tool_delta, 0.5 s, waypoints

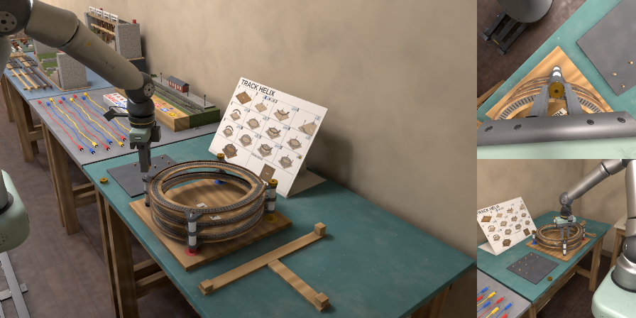R -243 544 1038, 0 100 0, 2 0 100, 25. Base. Camera 691, 1 45 89, 100 -3 0

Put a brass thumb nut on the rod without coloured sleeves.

R500500518500500500475 B500500500
